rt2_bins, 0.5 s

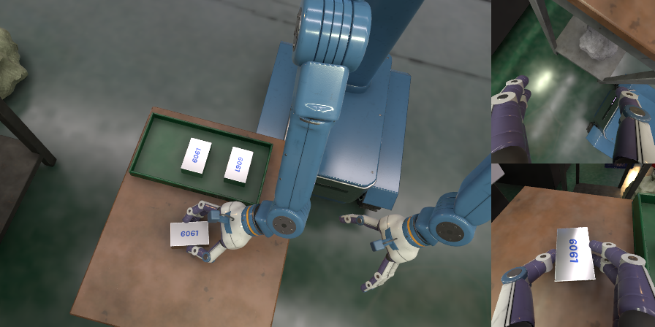R 639 -327 26, 23 -73 -64, -95 -30 0, 44, tips 0 -30 145, 12 31 146, -12 31 146. L 583 26 25, 18 -38 -91, -86 -51 4, 126, tips 0 75 145, 12 -74 147, -12 -74 147. Camera 805 -241 864, -39 -2 -92, -24 97 8

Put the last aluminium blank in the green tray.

0 95 106 168 129 127 114 197 128 128 128 128 128 128 128 128 128 128 128 128 128 128 128 0 128 128 128 128 128 128 128 128 128
